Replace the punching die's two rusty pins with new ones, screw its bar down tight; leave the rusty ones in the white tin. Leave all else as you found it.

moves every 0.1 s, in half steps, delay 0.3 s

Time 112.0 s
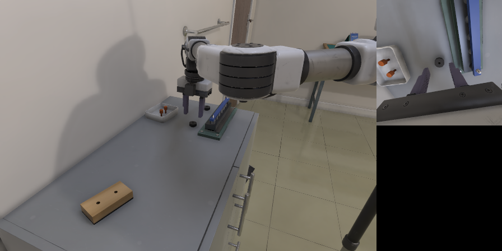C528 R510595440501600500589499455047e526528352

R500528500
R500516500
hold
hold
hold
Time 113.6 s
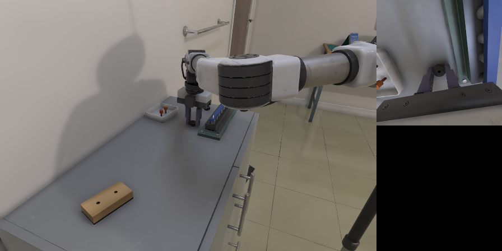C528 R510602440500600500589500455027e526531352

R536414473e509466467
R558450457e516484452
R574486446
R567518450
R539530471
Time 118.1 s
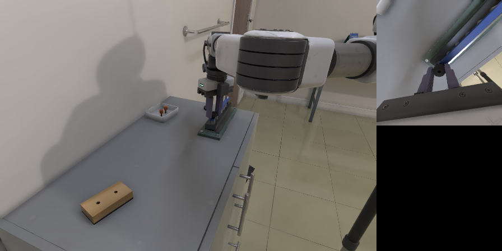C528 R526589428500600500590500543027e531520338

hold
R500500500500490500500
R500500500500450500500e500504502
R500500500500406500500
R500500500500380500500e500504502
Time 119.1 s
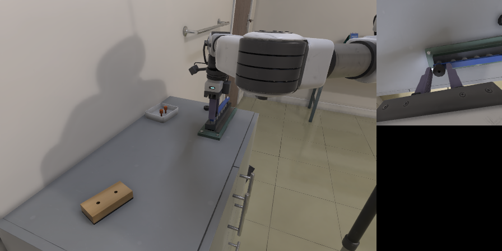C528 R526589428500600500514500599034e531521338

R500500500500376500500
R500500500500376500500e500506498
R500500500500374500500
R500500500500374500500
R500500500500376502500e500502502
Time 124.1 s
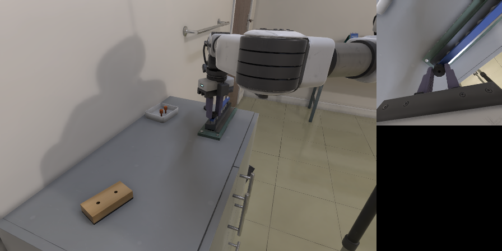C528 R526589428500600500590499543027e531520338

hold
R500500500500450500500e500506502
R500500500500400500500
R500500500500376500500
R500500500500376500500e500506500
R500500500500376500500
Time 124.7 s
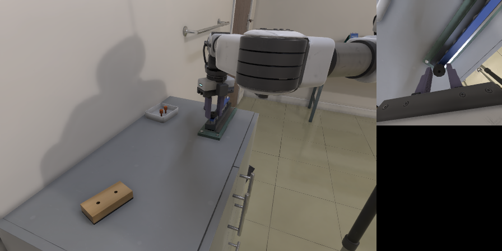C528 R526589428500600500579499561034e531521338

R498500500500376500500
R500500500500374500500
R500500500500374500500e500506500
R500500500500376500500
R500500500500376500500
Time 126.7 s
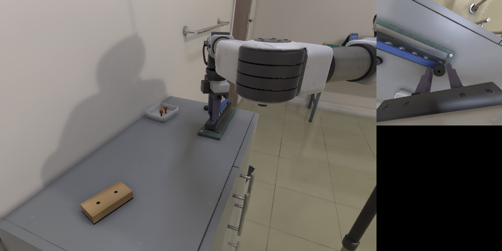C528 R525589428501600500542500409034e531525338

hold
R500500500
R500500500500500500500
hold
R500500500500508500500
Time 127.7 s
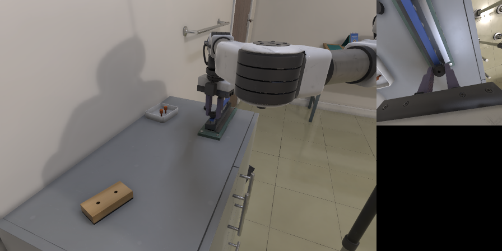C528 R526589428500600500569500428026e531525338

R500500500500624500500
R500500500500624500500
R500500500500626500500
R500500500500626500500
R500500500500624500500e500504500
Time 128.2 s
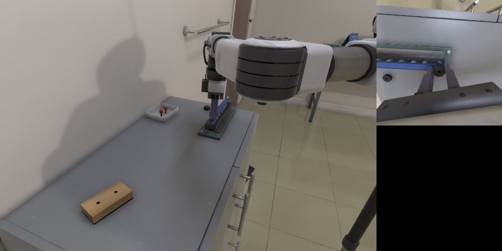C528 R526589428500600500465500406026e531523338

R500500500500624500500
R500500500500626500500
R500500500500626500500
R500500500498624500500
R500500500498624500500
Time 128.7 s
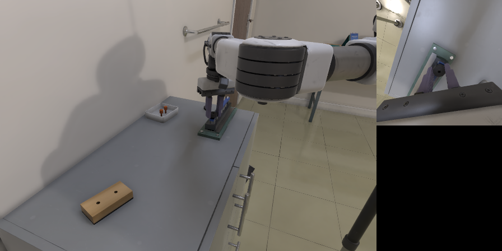C528 R526589428500600501402500480026e531523338

R500500500500626500500
R500500500500626498500
R500500500500624500500
R500500500500624500500e500504500
R500500500500624500500
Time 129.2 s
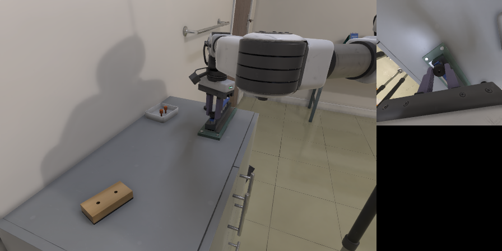C528 R526589428500600500449500586026e531521338

R500500500500626500500
R500500500500626500500
R500500500500624500500
R500500500500616500510
R500500500500576500508
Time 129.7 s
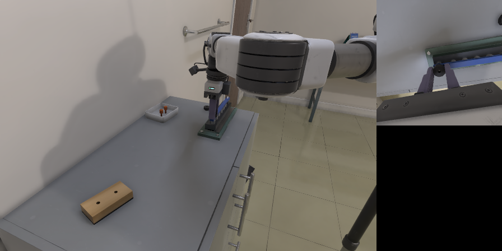C528 R526589428500600501556499583026e531521338

hold
hold
hold
hold
R500500500500492500500
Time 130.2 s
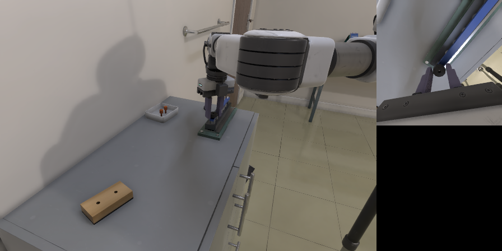C528 R526589428500600501591500541034e531520338

R500500500500450500500e500506502
R500500500500406500500
R500500500500382500500
R500500500500376500500e500506502
R500500500500374500500
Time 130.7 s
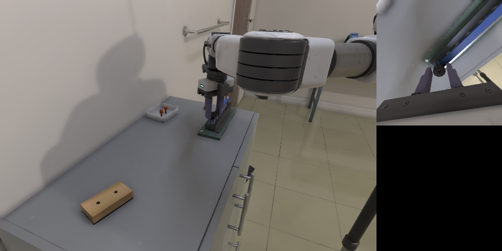C528 R526589428500600501572500569034e531521338

R500500500500374500500
R500500500500376500500
R500500500500376500500
R500502500500376500500e500506502
R500500500500374500500
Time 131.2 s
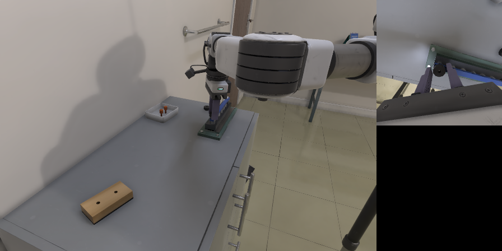C528 R526589428500600500469500595034e531521338

R500500500500374500500
R500500500500376500500e500506500
R500500500500376500500
R500500500500376500500
R500500500500376502500e498508498
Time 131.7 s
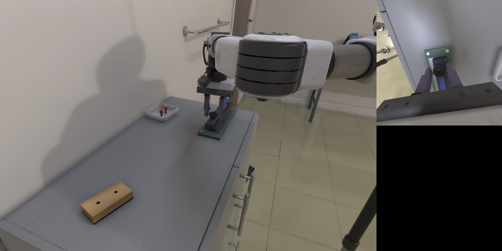C528 R526589428500600500401501513034e531522338

R500500500500376502500
R500500500500374500500
R500502500500374500500
R500500500500376500500
R500500500500376500500
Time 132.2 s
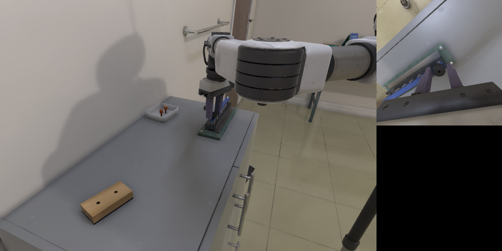C528 R526589428500600500445500416034e531524338

R500500500500376500500e500508498
R500500500500374502500
R500500500500374502500
R500498500500384500466e500504498
R500500500500426500500
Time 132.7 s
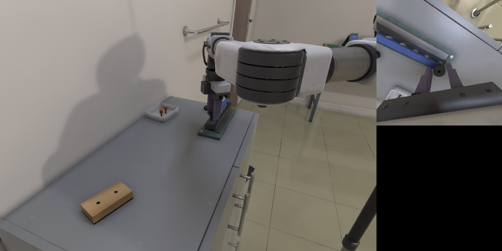C528 R526589428501600500542500409034e531524338

R500500500500470500500
hold
hold
hold
hold
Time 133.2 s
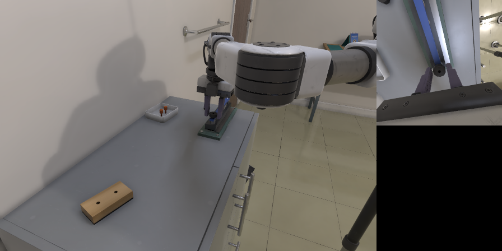C528 R526589428500600500590500456026e531525338

hold
R500500500500550500500
R500500500500600500500
R500500500500624500500
R500500500500624500500
R500500500500624500500
R500500500500624500500
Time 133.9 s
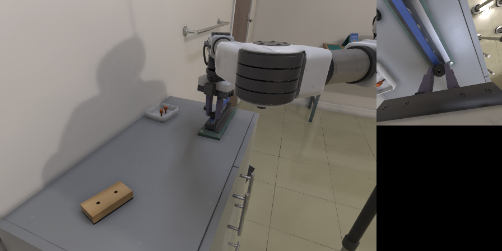C528 R526589428500600500569500428025e531525338

R500500500500626500500
R500500500500626500500e500502502
R500500500500624500500
R500500500500624500500
R500500500498626500500
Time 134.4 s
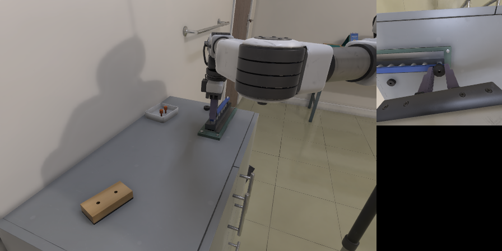C528 R526589428500600501455501411025e531523338

R500500500498626500500
R500500500500624500500
R500500500500624500500e500502500
R500500500500626500500
R500500500500626500500
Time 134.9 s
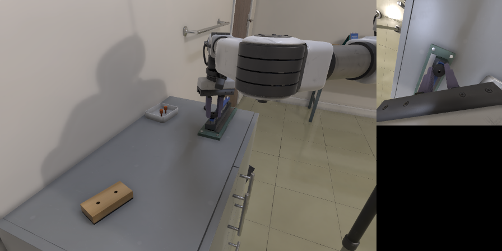C528 R526589428500600500400500502025e531522338

R500500500500624500500
R500500500500624500500
R500500500500624500500
R500500500500626500500
R500500500500626500500e500502500
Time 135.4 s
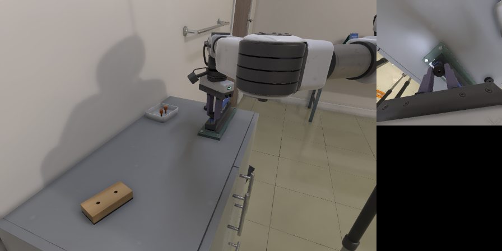C528 R526589428500600500459500591025e531521338

R500500500500624500500
R500500500500624500500
R500500500500616500510
R500500500500576500509
hold
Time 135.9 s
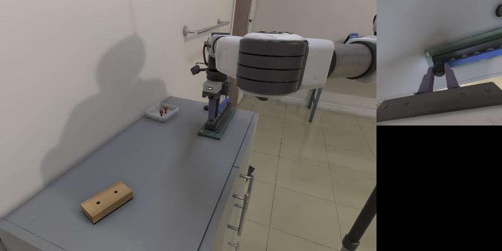C528 R526589428500600501555499583025e531521338

hold
R500500500500500500500
hold
R500500500500492500500
R500500500500452500500
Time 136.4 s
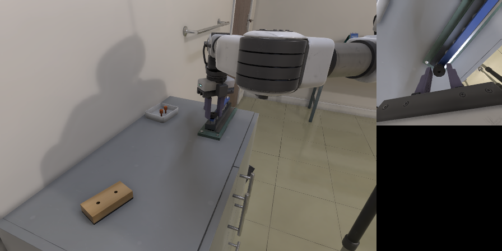C528 R526589428501600500591499541034e531521338

R500500500500408500500e500508500
R500500500500386500500
R500500500500380500500
R500500500500380500500
R500500500500380500500
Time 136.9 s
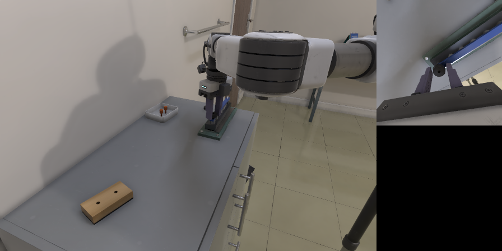C528 R526589428500600501565499576034e531521338

R500500500500380500500e500506500
R500500500500380500500
R500500500500380500500
R500500500500380500500
R500500500500380500500e500506502
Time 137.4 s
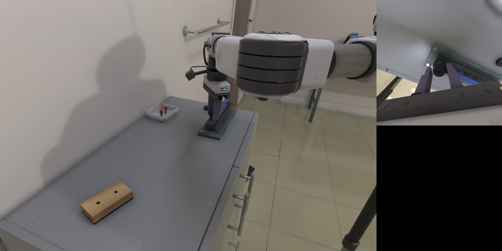C528 R526589428500600500454500589034e531522338

R500500500500380500500
R500500500500380500500
R500500500500382500500e500504502
R500500500500382500500
R500502500500380500500
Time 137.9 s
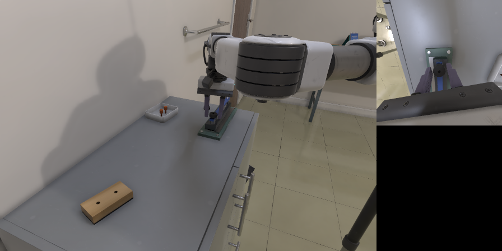C528 R526589428500600500401500512034e531522338

R500502500500380500500e500508500
R500500500500380500500
R500500500500380500500
R500500500500380502500e498506500
R500500500500380502500
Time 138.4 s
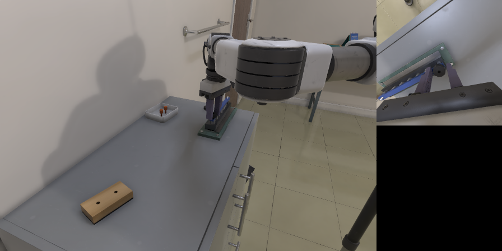C528 R526589428501600500442501418034e531523338

R500500500500380500500
R500498500500380500500
R500500500500388500466e500506498
R500500500500428500500
hold
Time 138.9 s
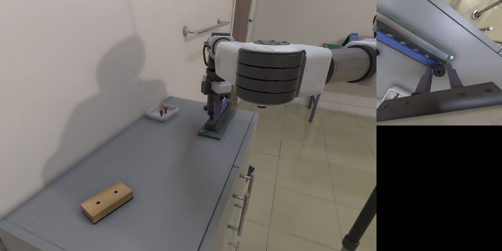C528 R526589428500600500554500416034e531525338

R500498500500496500500
hold
hold
R500500500500508500500
R500500500500546500500
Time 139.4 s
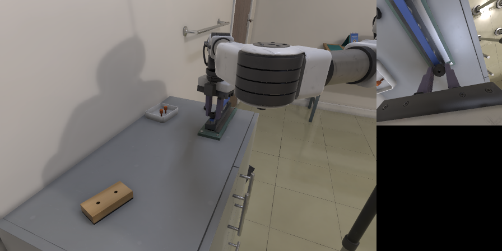C528 R526589428500600500578500437027e531525338

R500500500500590500500
R500500500500612500500
R500500500500618500500
R500500500500618500500
R500500500500618500500
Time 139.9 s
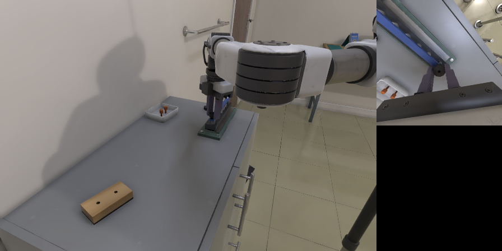C528 R525589428500600500536500407027e531524338

R500500500500616500500
R500500500500618500500
R500500500500618500500e500504502
R500500500500618500500
R500500500500616500500
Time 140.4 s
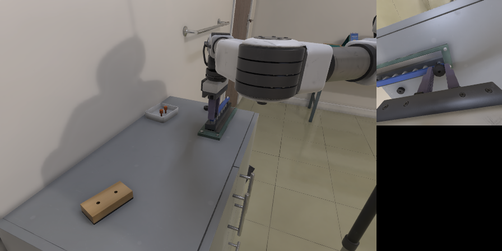C528 R525589428500600500436500423027e531523338

R500500500500618500500
R500500500500618500500
R500500500500618500500
R500500500500616500500
R500500500500614500500
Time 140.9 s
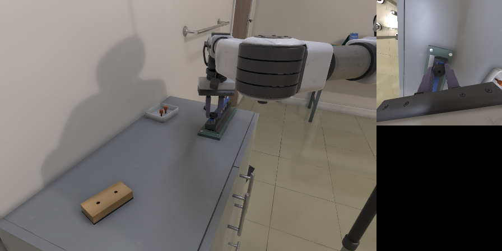C528 R526589428500600500400500508027e531523338

R500500500500604500500
R500500500500592500500e500504500
R500500500500584500500
R500500500500584500500
R500500500500586500500
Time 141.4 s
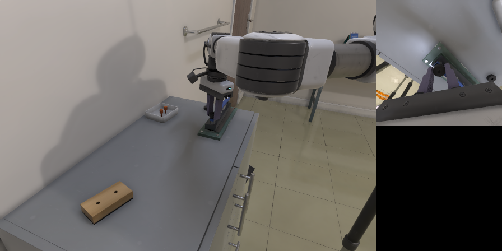C528 R526589428500600501458500591027e531522338

R500500500500586500500
R500500500500584500500
R498500500500584500500
R500500500500584500500
R500500500500586500500
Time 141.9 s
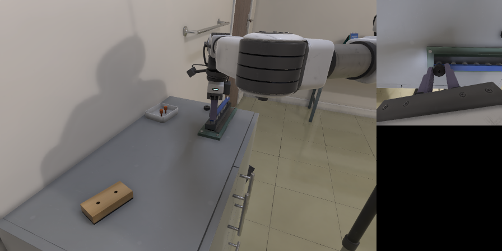C528 R526589428500600501524499597026e531521338

R500500500500586500500
R500500500500582500500
R500500500500554500500
hold
hold
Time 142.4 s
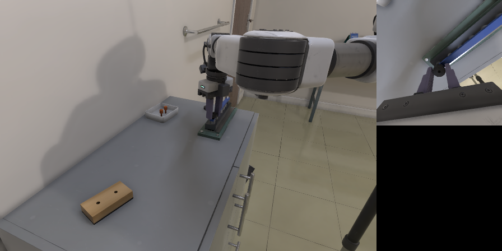C528 R526589428501600500587499550028e531520338

hold
R500500500500500500520
hold
hold
hold
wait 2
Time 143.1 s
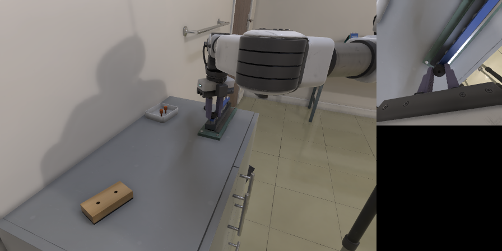C528 R526589428501600500591499542028e531520338

R500488500
R500466502500496500500
R500452512500470500500
R500454529500428500500e490482527
R501466543500396500500
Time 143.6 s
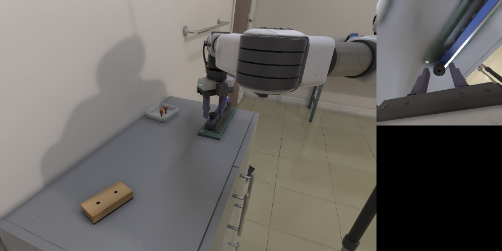C528 R525586428501600500591499542047e531519338

R501482547500382500500
R501494547500378500500
R501498545500376500500
R501500547500376500500
R499500547500376500500
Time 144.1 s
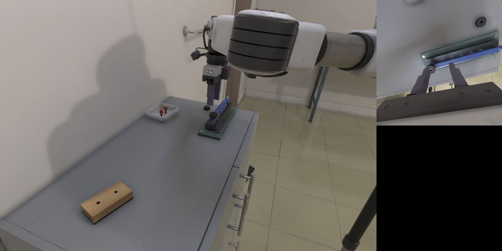C528 R525579438501600500525500597047e528514348

R501500547500376500500
R501500545500376500500e493496544
R501500545500378502500
R501500547500378502500
R501498547502376500500
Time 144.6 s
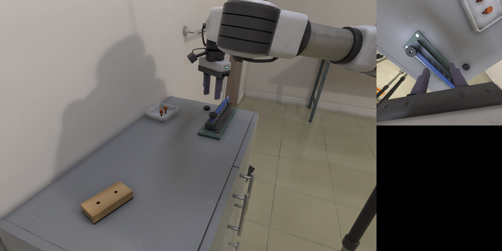C528 R526579450501600500424501565047e525511360

R501500547502376500500
R501500547500376500500
R501500547500376500500
R501502545500376500500
R499504545500376502500
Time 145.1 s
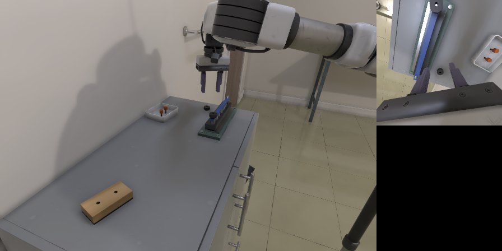C528 R526579461501600500404500472047e525509370

R499512543500378502500e504500542
R500522539502378500500
R500534531502376500500
R500540520500376500500
R502546511500392500500
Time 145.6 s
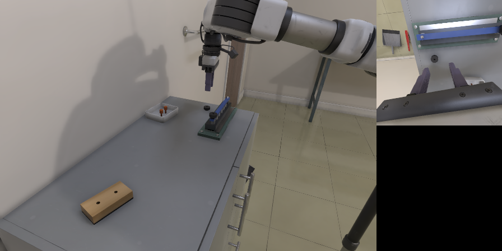C528 R526582474501600500494500400047e526507385

R501550504500418500500
R500542500500450500500
R498522500500478500500
hold
hold
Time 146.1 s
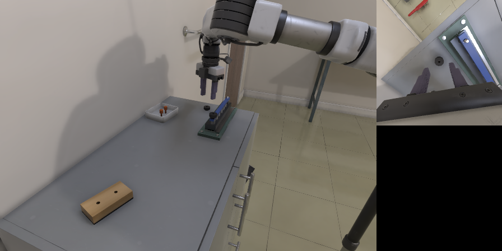C528 R526593477501600499570499429047e526509390

hold
R500516500500518502500
R500530500500534502500
R502540498500538500500
R498540500500532500500
R500536500500518500500
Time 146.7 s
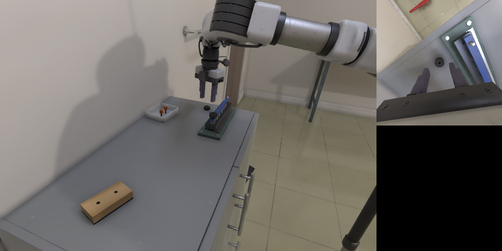C528 R526596477500600499566500425047e526511390

R500528500
R498516500
hold
R500500500
hold
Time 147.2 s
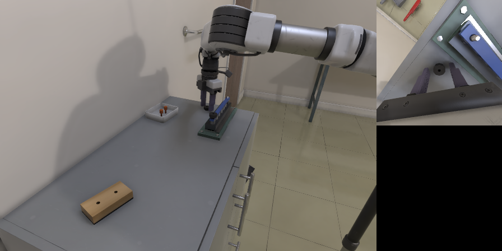C528 R526605476500600499551499414047e525516391

R500500500500500500460
R500500500500500500460
R500500500500500500460
hold
R500500500500500500466
hold
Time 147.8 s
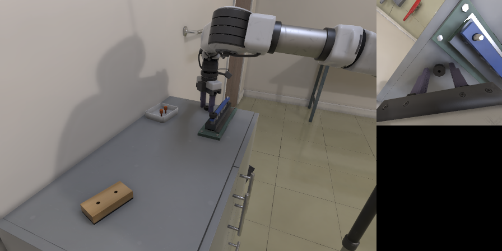C528 R526605476500600499551499414034e525516391

R500496500
R500476500
R500448500
R502414500500490500500
R506392499500480500500
R530402494500476500500
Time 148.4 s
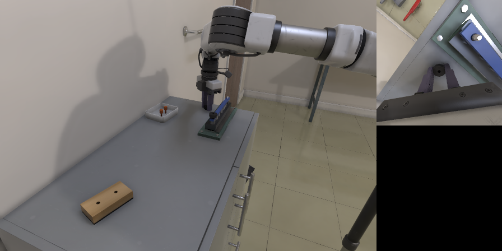C528 R526602477500600499551499414026e525513390

R558428487500476500500
R583468482500476500500e506470489
R591500482500478498500
R566528487498486498500
R532536492
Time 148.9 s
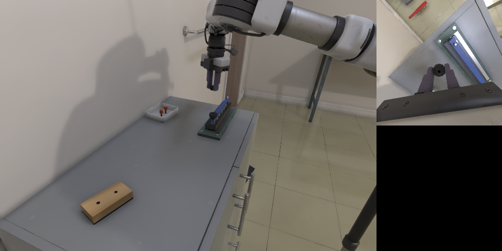C528 R531581475499600500564500423026e527501387

R509526498
R502510500
hold
hold
R500510500
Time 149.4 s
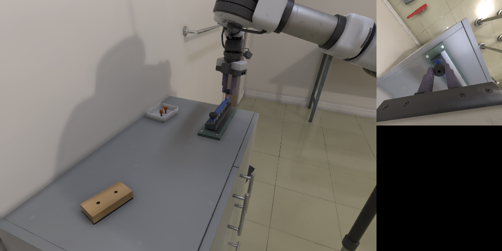C528 R545585473500600499572499430026e527501388

R500518500
R500520500
R498516500502498500500
hold
R500504500
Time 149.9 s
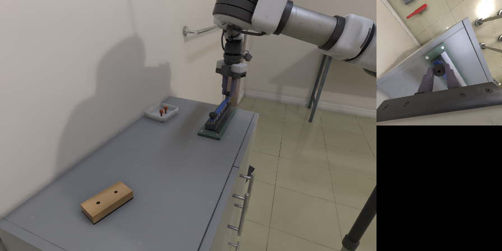C528 R545588473500600499572499430026e527502388

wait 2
R500504500500550500500
R500504500500600500500
R500504500500624500500
R500504500500626500500
R500504500500626500500
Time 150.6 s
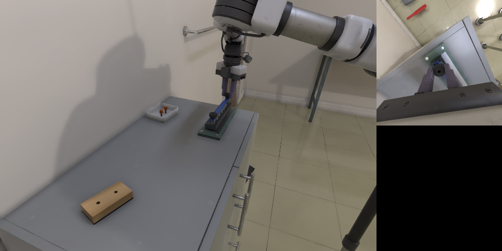C528 R545589473500600500563500423026e527503388

R500504500500626500500
R500504500500626500500
R500504500500626500500
R500504500500628500500
R500502500500628500500
